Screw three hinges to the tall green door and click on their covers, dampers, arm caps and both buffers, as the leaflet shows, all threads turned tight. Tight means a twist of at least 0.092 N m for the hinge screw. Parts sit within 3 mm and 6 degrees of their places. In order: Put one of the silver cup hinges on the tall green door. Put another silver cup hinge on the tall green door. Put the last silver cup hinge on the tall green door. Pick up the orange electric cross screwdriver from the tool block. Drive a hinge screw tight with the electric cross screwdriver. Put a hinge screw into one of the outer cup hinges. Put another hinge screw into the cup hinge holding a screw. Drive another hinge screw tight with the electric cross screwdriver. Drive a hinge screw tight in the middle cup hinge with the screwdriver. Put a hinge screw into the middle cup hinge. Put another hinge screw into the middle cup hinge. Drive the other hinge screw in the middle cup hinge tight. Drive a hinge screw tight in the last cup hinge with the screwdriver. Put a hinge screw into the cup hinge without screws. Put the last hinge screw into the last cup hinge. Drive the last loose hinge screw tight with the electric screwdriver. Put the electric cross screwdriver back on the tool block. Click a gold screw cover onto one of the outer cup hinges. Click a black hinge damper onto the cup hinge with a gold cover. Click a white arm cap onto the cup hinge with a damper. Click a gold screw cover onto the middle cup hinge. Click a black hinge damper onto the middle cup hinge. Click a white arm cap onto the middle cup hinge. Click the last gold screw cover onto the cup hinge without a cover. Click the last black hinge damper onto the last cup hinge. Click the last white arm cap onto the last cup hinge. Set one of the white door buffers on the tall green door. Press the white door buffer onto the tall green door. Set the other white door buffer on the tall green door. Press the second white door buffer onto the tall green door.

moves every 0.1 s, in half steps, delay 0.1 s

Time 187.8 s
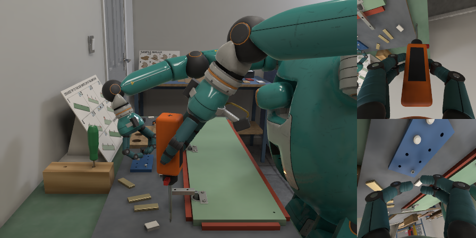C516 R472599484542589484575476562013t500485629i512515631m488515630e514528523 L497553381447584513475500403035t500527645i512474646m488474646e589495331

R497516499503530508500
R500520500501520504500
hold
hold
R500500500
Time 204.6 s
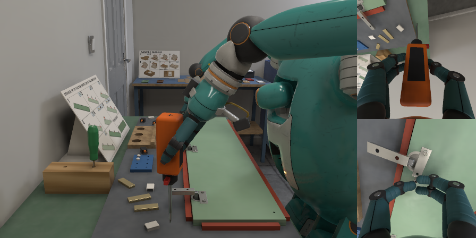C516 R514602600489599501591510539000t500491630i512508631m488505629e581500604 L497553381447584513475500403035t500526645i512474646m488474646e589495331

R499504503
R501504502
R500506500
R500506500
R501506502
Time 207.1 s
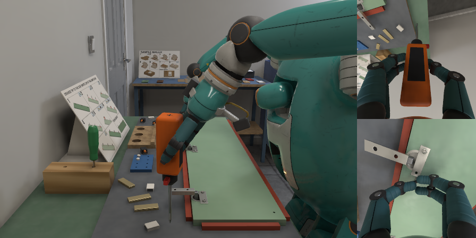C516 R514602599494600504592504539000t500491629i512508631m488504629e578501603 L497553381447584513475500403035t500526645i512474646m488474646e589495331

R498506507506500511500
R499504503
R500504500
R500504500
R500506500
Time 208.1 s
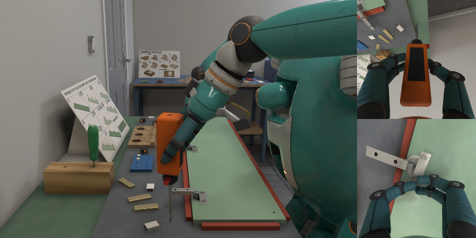C516 R513605601486599510591509540000t500491629i512508631m488504629e580501604 L497553381447584513475500403035t500526645i512474646m488474646e589495331

hold
Rt500501500i500498499
Rt500500499i500499500
Rt500498500i500501500m500502500
Rt500497500i500503500m500503500
Rt500496500i500505500m500505500
Rt500493501i500507500m500509500
Rt500495500i500505500m500508501
hold
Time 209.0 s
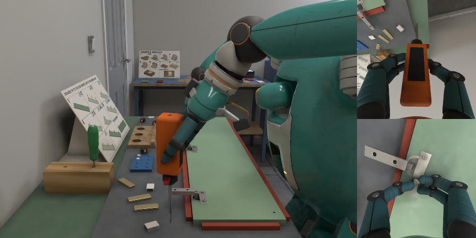C516 R513605601486599510591509540007t500487630i512513631m488509629e580501604 L497553381447584513475500403035t500526645i512474646m488474646e589495331

hold
hold
Rm500501500
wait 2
R500480500
R500460500
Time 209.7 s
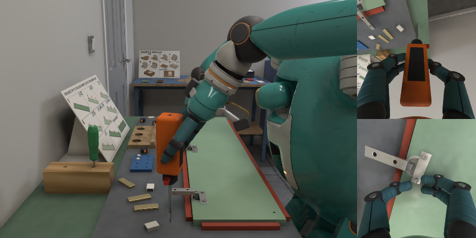C516 R513605601487599510591509540015t500483629i512516631m488515630e580501604 L497553381447584513475500403035t500526645i512474646m488474646e589495331

R500442500
R502432499
R500438500
R500454500
R500476500
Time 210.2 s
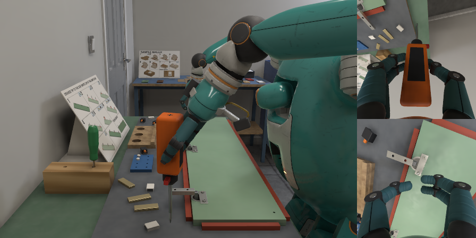C516 R513589601486599510591509539015t500483629i512516631m488515630e588499604 L497553381447584513475500403035t500526645i512474646m488474646e589495331

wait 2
R500500500
hold
B500499500
B500496500
B500492500
B501487500
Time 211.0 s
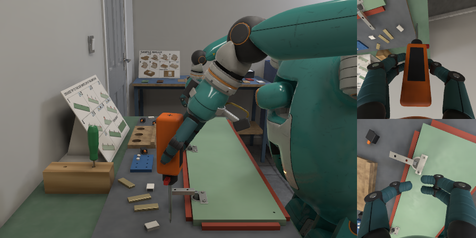C516 R513587601486599510591509540015t500483629i512516631m488515630e589499605 L497553382447584514475500403035t500526645i512474646m488474646e589495332

B501483500
B502479500
B502475500
B502472500
B502469500
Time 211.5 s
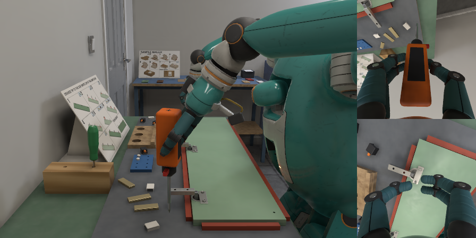C516 R512587611486599510591509540015t500483629i512516631m488515630e588499615 L496553392447584514475500403035t500526645i512474646m488474646e588495342

B502467500
B502465500
B503464500
B503464500
B503463500
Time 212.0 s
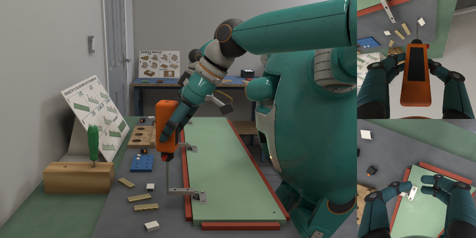C516 R511587630486599510591509540015t500483629i512516631m488515630e586499633 L494553410447584513475500403035t500526645i512474646m488474646e587495361

B503463500
B502464500
B502465500
B502467500
B502470500
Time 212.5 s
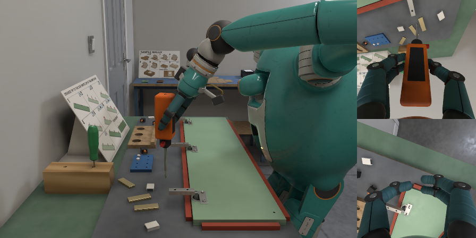C516 R509587650486599509591509540015t500483629i512516631m488515630e585499653 L492553431447584513475500403035t500526645i512474646m488474646e585495381

B502473500
B502475500
B502479500
B502483500
B501487500
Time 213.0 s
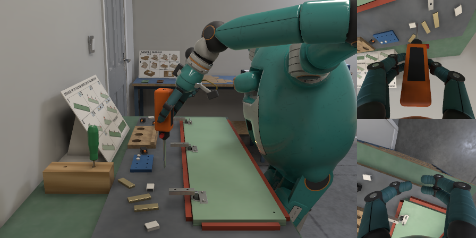C516 R507587665486599509591509540015t500483629i512516631m488515630e583499668 L491553445447584513475500403035t500526645i512474646m488474646e583495395

B500491500
B500495500
hold
hold
L501498502
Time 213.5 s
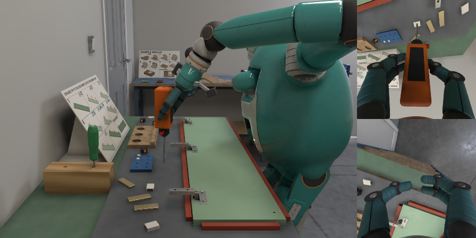C516 R507587669486599509591509540015t500483629i512516631m488515630e583499672 L491553450447584513475500403035t500526645i512474646m488474646e583495399

L504490516500502500500
L505484537500506500500
L508486563500510500500
L511490583500512500500
L514494597500512500500
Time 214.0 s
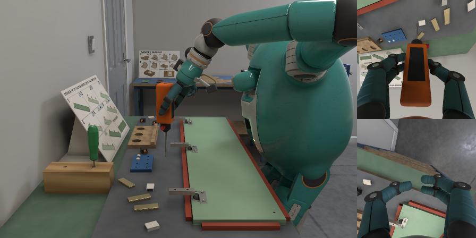C516 R507587669486599510591509540015t500483629i512516631m488515630e583499672 L492551457448584516472500404035t500526645i512474646m488474646e579495400

L514496601500514500500
L515496603500516500500
L515496603500514500500e421486533
L514498601500514500500e419484540
L514500601502516499500e419490547
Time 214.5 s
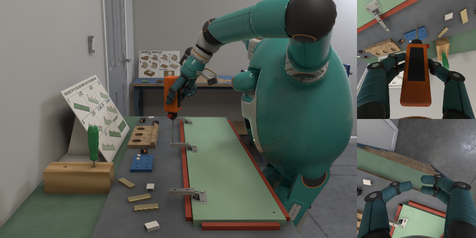C516 R507587669486599510591509540015t500483629i512516631m488515630e583498672 L496550485451584522459500409035t500526645i512474646m488474646e560493406

L515502603502516499500e416492556
L515498603501514502500e419486564
L514502601500514500500
L515500603502516499500
L515502603502516499500
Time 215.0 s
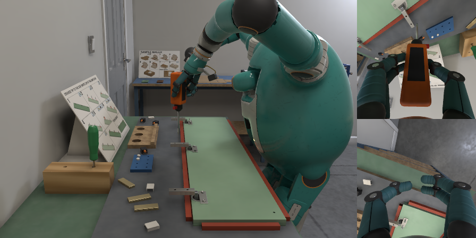C516 R507587669486599510591509540015t500483629i512516631m488515630e583499672 L500551513454584529447500415035t500526645i512474646m488474646e537490423

L514504601500514500500e439492589
L514502601501514502500e446492592
L515502603501514502500e454498594
L516504603500514500500e460502594
L514502601502516499500e470502592
